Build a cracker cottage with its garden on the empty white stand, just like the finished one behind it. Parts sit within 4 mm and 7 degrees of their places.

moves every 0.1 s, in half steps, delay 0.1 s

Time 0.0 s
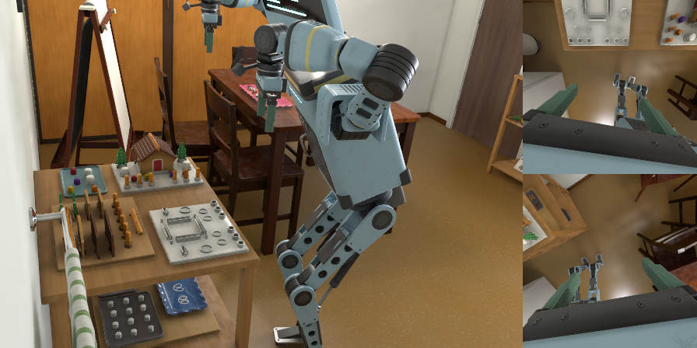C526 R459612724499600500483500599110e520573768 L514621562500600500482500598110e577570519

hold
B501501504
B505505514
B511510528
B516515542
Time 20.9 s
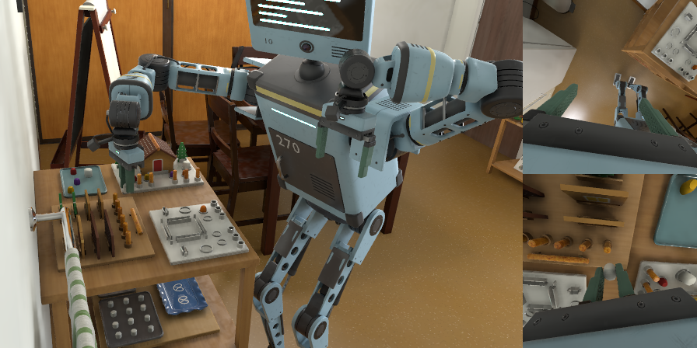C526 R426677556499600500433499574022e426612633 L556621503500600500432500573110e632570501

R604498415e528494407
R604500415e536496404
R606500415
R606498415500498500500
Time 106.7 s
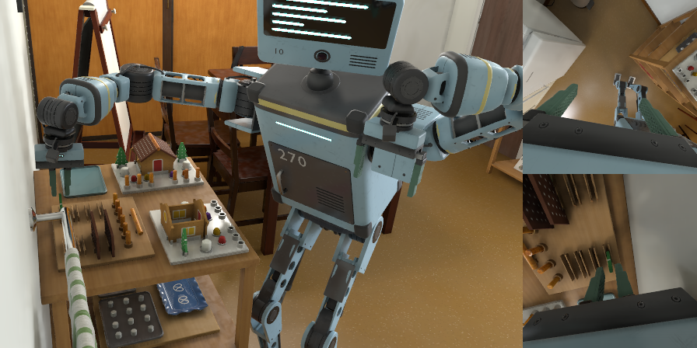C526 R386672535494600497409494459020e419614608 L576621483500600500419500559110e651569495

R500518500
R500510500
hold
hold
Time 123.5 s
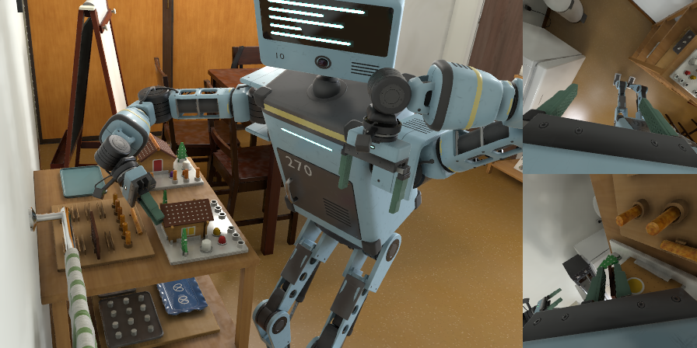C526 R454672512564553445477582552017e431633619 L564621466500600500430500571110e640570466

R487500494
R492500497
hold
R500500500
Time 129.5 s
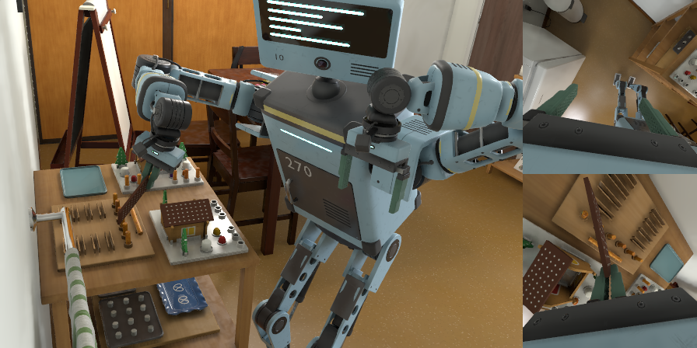C526 R444659533465592515412462527006e433602596 L564621466500600500430500571110e640570466

R604498534516554556500e603392363
R597506533512548557500e615420365
R583516529509540549500e603466381
R565526521505530540500
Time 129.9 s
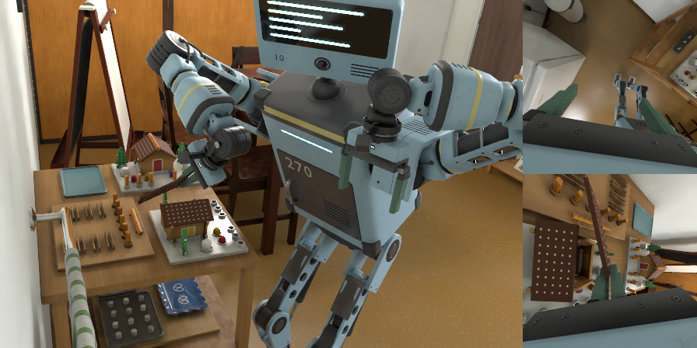C526 R465658541442569543451428549006e453582568 L564621466500600500430500571110e640570466

R544526514504520528500
R525520509502510516500
R513512504501504508500
R504504501500502502500
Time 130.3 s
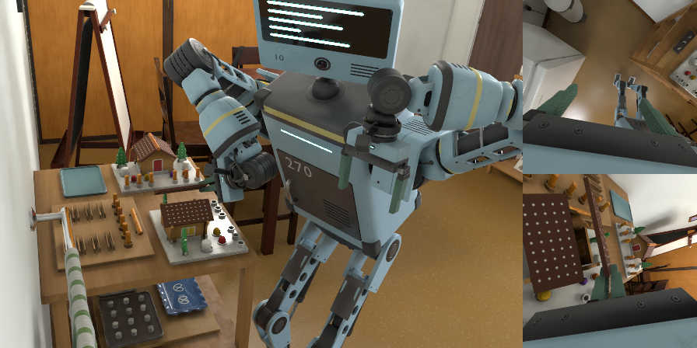C526 R475663544436554554476418553006e465584553 L564621466500600500430500571110e640570466

hold
hold
hold
R498506500
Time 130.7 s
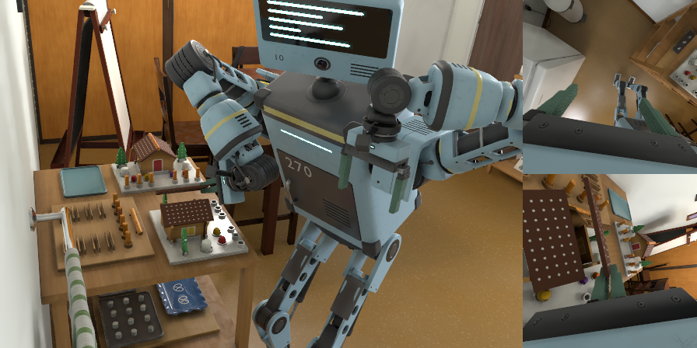C526 R476663545436553555478418553006e465584552 L564621466500600500430500571110e640570466

R496512503502498498500
R496522503
R498530500
R500530500
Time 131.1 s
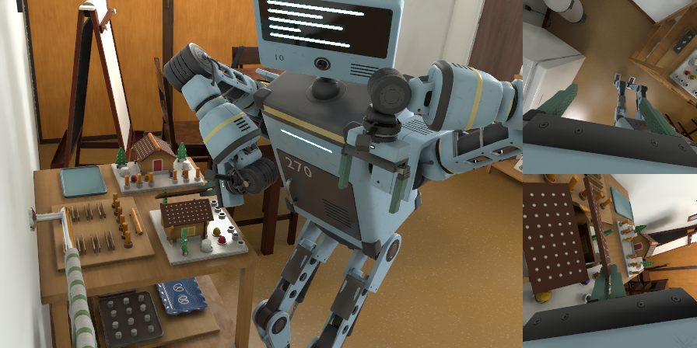C526 R475667545436553555476418552006e465586551 L564621466500600500430500571110e640570466

R502526500
R502516500
R500508500
hold
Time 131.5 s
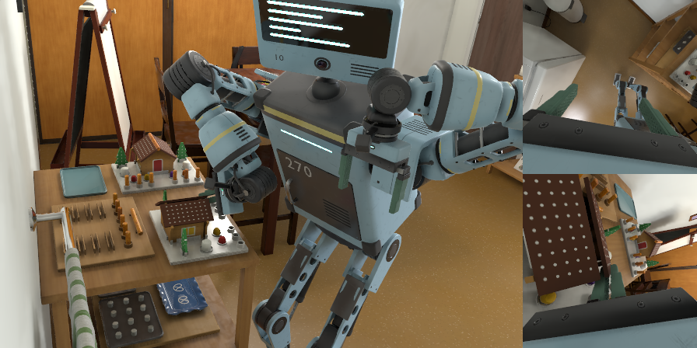C526 R475671545436553555476418552006e465590549 L564621466500600500430500571110e640570466

hold
hold
R500500500500500500511
hold
hold
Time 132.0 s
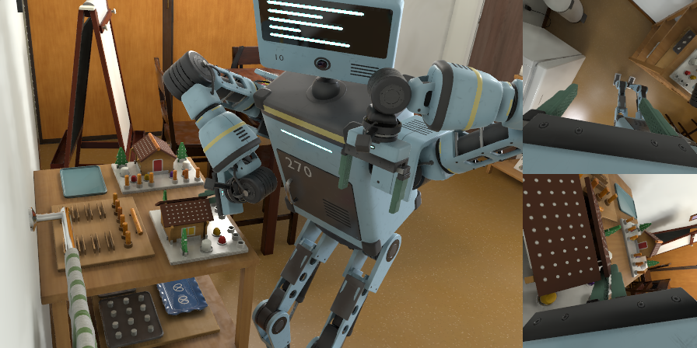C526 R475672545436553555476418552014e465590549 L564621466500600500430500571110e640570466

hold
R502500502
R506500503
R515500506
R523500509
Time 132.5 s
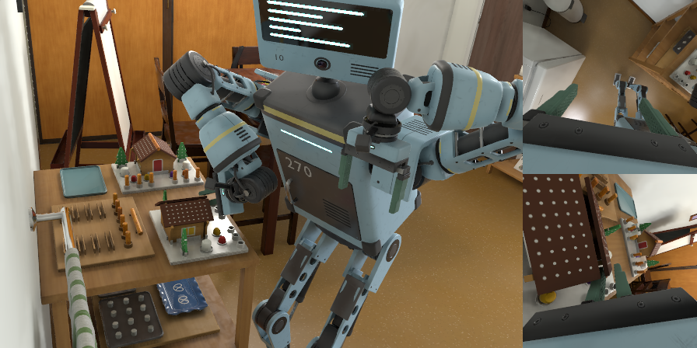C526 R476672545436553555476418552017e465590549 L564621466500600500430500571110e640570466

R523500509
R517500508
R511500505
hold
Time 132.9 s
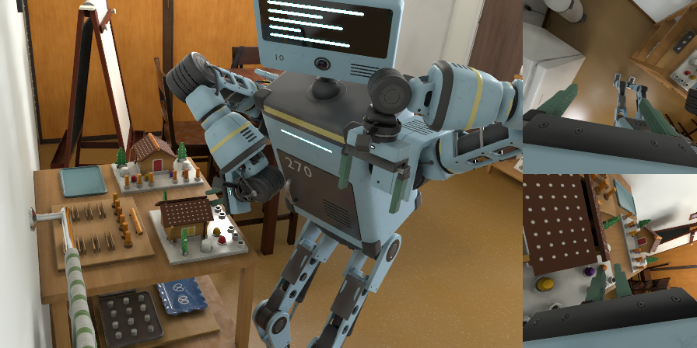C526 R480671547436553555476418552017e467590547 L564621466500600500430500571110e640570466

hold
hold
R500490500
R498474500
R496450501496502501500
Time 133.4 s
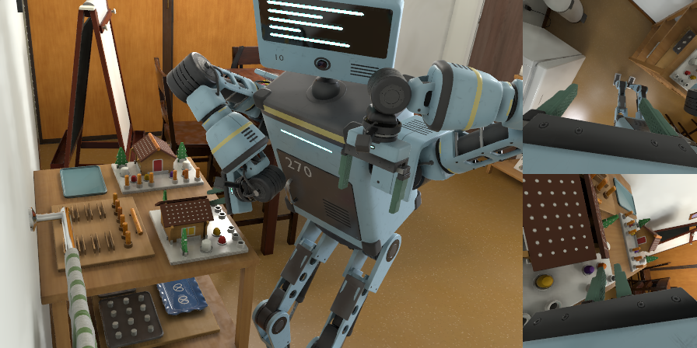C526 R481671547436553555476418552017e467590547 L564621466500600500430500571110e640570466

R492432499492506499504
R481430496480512501500
R467438494466520505500
R452460490452532504500
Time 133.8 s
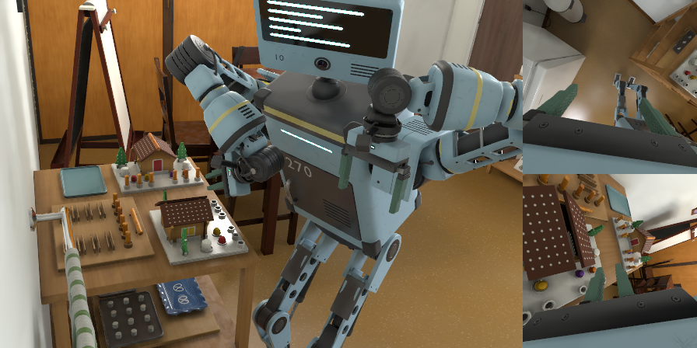C526 R479658547438557554479422559021e464580556 L564621466500600500430500571110e640570466

R442482486444542504500e457466588
R435498484440548502500
R433504483440554502500e440508593
R433506483443558498500e434532594
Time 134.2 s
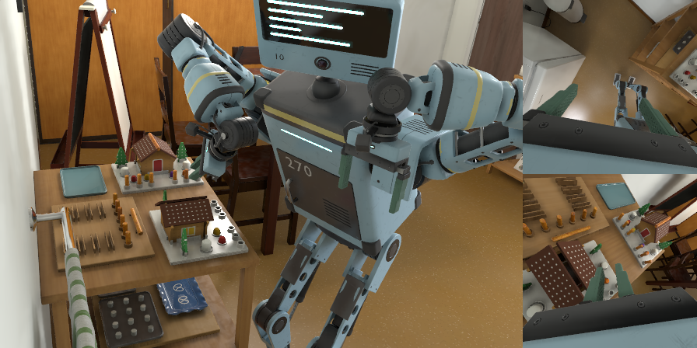C526 R469653544449573545498446584021e455572575 L564621466500600500430500571110e640570466

R433506483445560495500e434548592
R433510483449564493500e441554589
R433516483452566488500
R433536483458568486500
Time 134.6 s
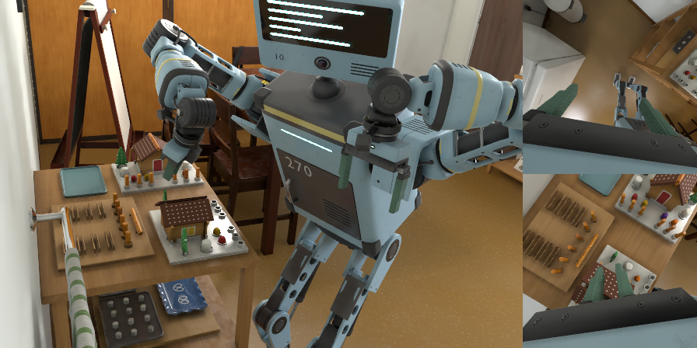C526 R453654540470592527543488589021e442581594 L564621466500600500430500571110e640570466

R435556483461568483500
R441584484467562482500
R449598485474554483500e477558527
R466592488482538486500
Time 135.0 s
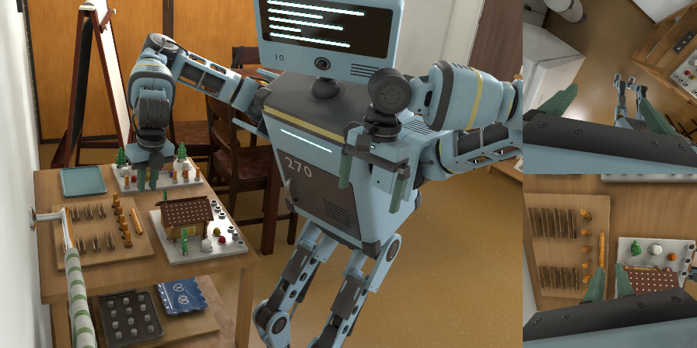C526 R439666536491599509581502559021e435594606 L564621466500600500430500571110e640570466

R479572493489524491500
R490546497495512495500
R496524499498504498500
hold
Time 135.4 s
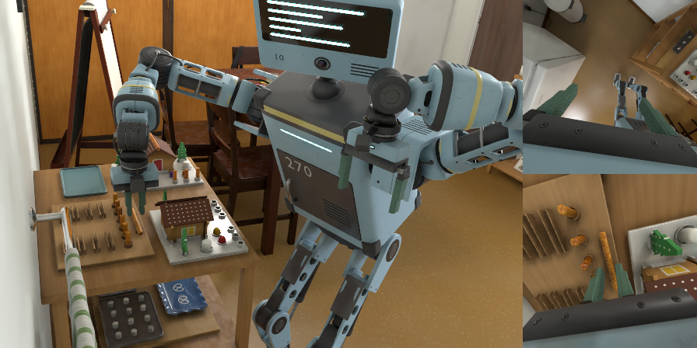C526 R434682535500600500591500541021e432602608 L564621466500600500430500571110e640570466

hold
hold
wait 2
R502504502
R504510501
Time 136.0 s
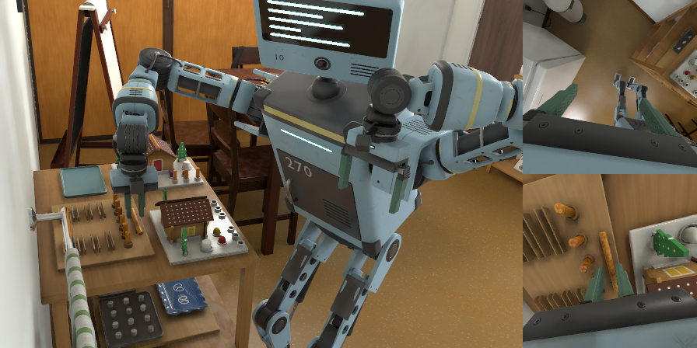C526 R434683534500600500591500541021e432603608 L564621466500600500430500571110e640570466

R502520502
R500524500
R500518500
hold
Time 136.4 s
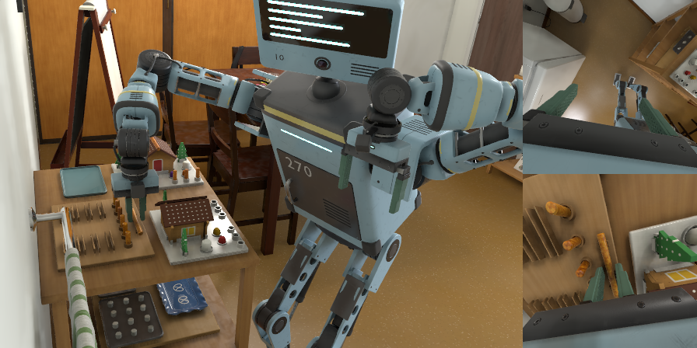C526 R434686535500600500591500541021e431605607 L564621466500600500430500571110e640570466

hold
R500500500500500502489
R500500500
hold
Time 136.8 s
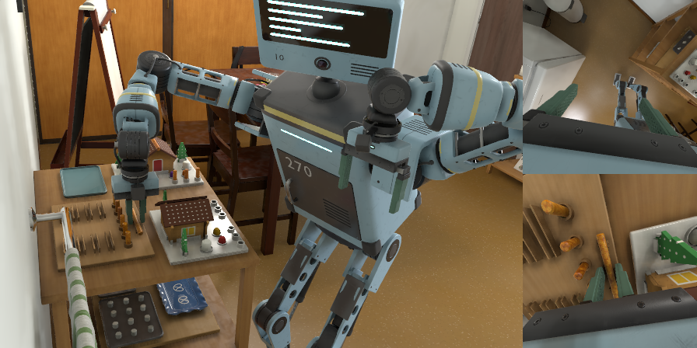C526 R434687535500600500591500541014e431605607 L564621466500600500430500571110e640570466

hold
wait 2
R500490500
R500476500
R500448500e506476511
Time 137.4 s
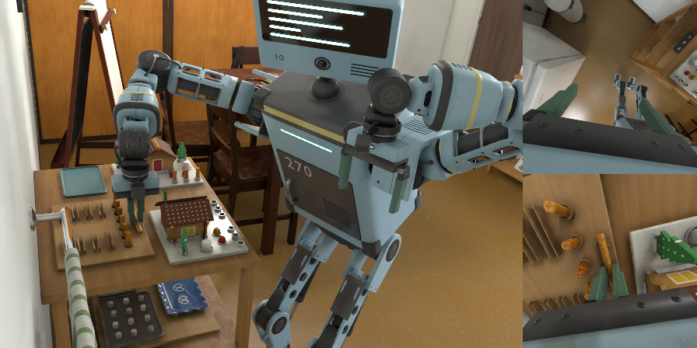C526 R434686535499600500591501541011e431605607 L564621466500600500430500571110e640570466

R502426502500498498500e508468515
R506406499500494500500e512458515
R510400499500486500500e512462513
R522416497500470500500e511468507
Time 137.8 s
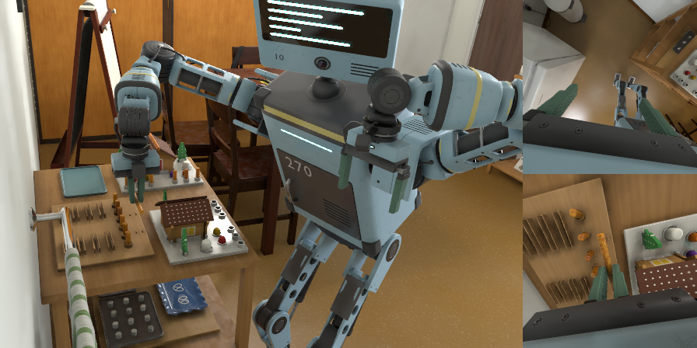C526 R435669535499600500590501543011e433598610 L564621466500600500430500571110e640570466

R532438496500456500500
R544464494502440500500
R549480491502430500500
R553494491502424498500e502494484
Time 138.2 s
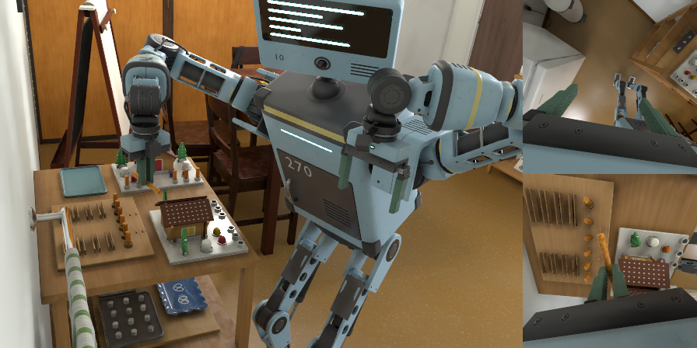C526 R443657534499600500568501573011e435593611 L564621466500600500430500571110e640570466

R555500491500420498500
R557500492500420500500
R557502492500420500500
R553502491500424500500e503496475
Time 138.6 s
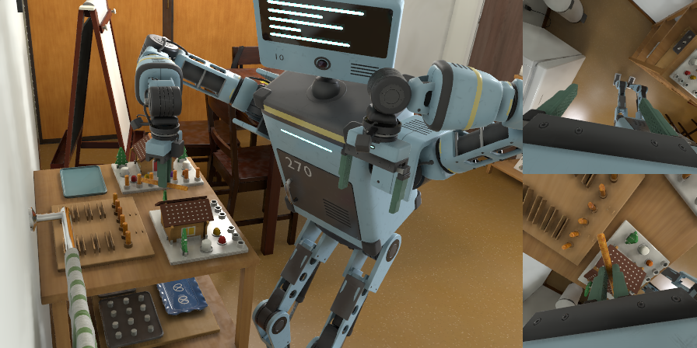C526 R455657532499600500516500599011e435593607 L564621466500600500430500571110e640570466

R549504491500428498500
R542508494500442500500
R530516496500456500500
R518516498500474500500
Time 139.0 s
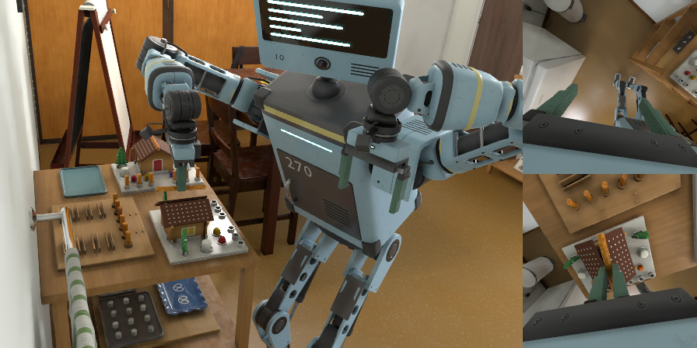C526 R464658530499600500469500595011e435593602 L564621466500600500430500571110e640570466

R510512499500486498500
hold
R500502500
hold
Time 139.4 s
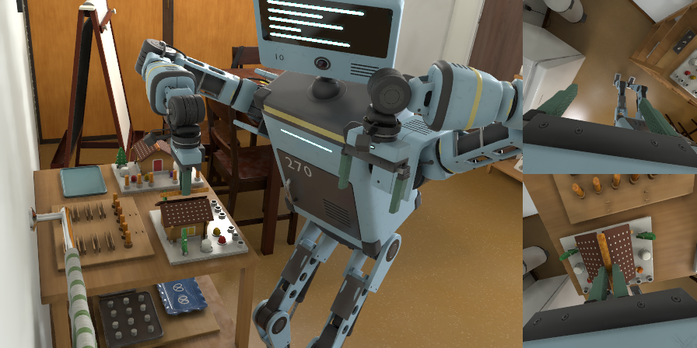C526 R466660530500600500460500591011e435594600 L564621466500600500430500571110e640570466

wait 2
R499504494
R499510492502500502500
R499518494
R500522498
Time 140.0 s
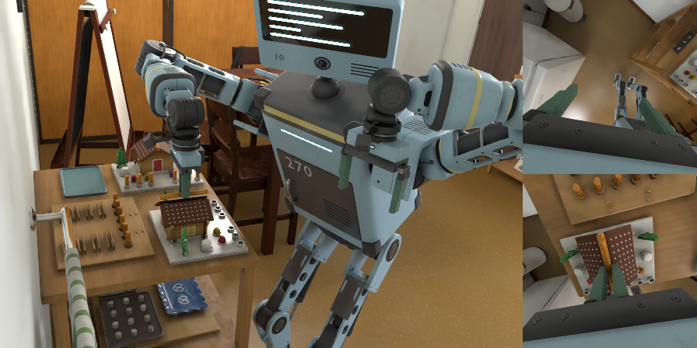C526 R466662529500600501460499592011e435595599 L564621466500600500430500571110e640570466

R500516500
R500508500
hold
hold
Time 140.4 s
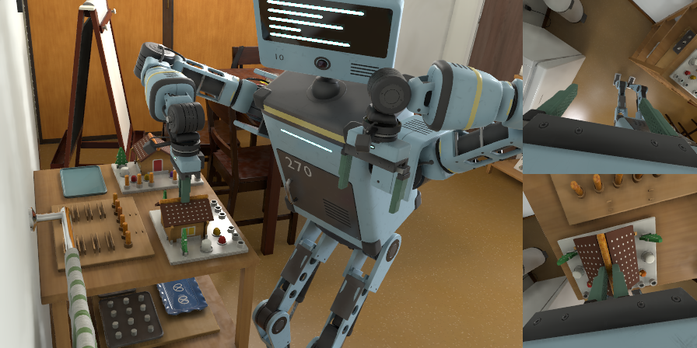C526 R466665529500600501460499592011e434596598 L564621466500600500430500571110e640570466

hold
R500500500500500500510
hold
hold
hold
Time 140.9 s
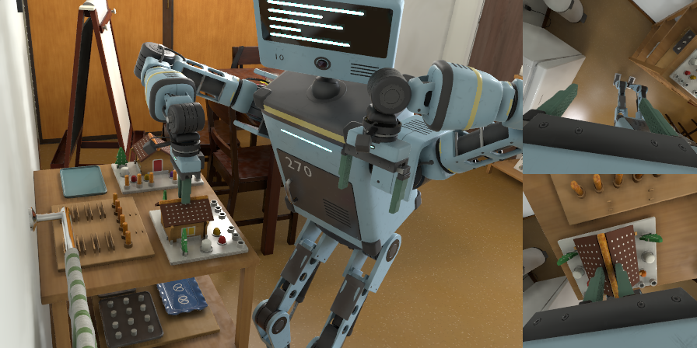C526 R466665529500600501460499592021e434596598 L564621466500600500430500571110e640570466

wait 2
R500490500
R496480499
R483476496500496500500
R468478490500492498500
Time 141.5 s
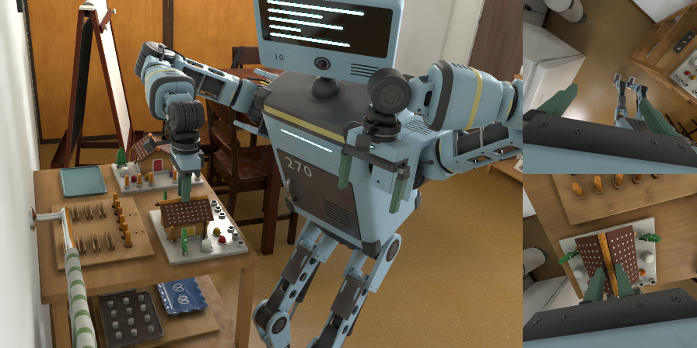C526 R466663529499600501460499592021e435596598 L564621466500600500430500571110e640570466

R439484480500488498500e499500506
R413492471500482500500e498506500
R398502465500478500500e495518493
R396516466500476500500e494526485
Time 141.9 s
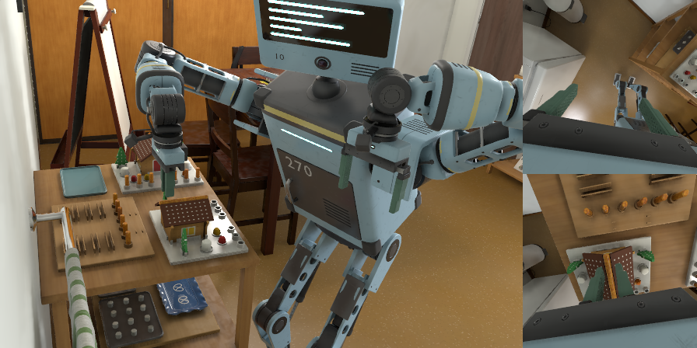C526 R454659525500600500452500587021e434596599 L564621466500600500430500571110e640570466

R409536470498480500500e494530483
R430558477498486500500e493534481
R458562486500490502500
R479556493
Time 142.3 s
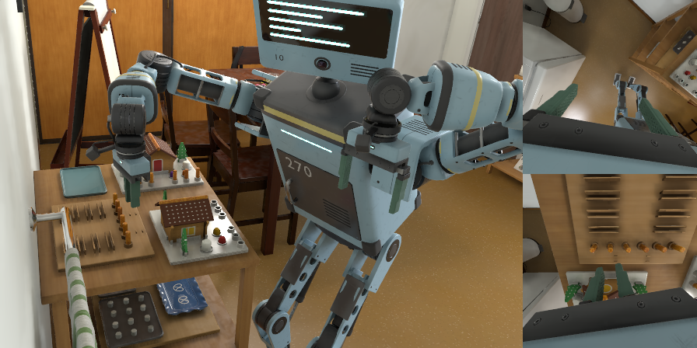C526 R435666518501600500440500580021e433602595 L564621466500600500430500571110e640570466

R494542497
R498522498498500500500
hold
hold
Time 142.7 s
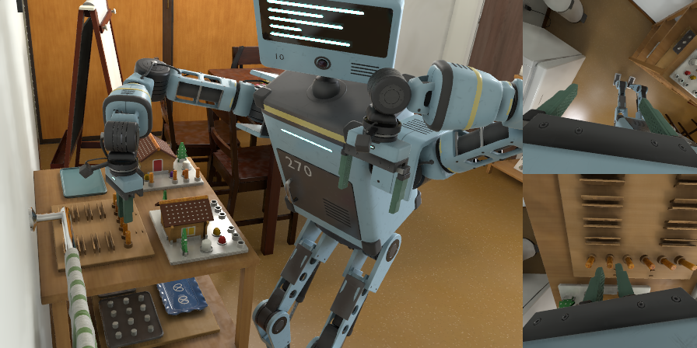C526 R432675517500600500438500578021e432607594 L564621466500600500430500571110e640570466

hold
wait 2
R500504498
R497510496
R498522498
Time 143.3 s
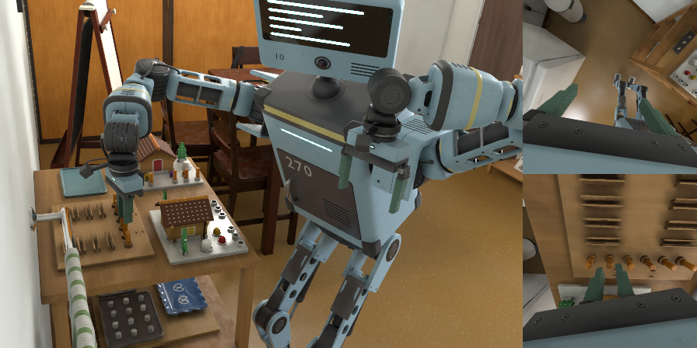C526 R432675517500600500438500578021e432607594 L564621466500600500430500571110e640570466

R500530500
R500530500
R500522500
R500512500
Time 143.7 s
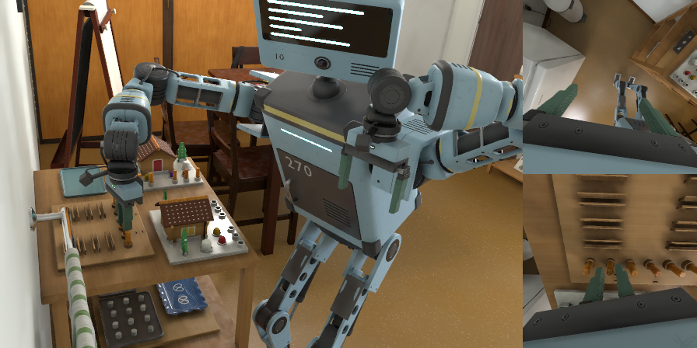C526 R431681517500600500438500578021e432610593 L564621466500600500430500571110e640570466

hold
hold
R500500500500500502489
hold
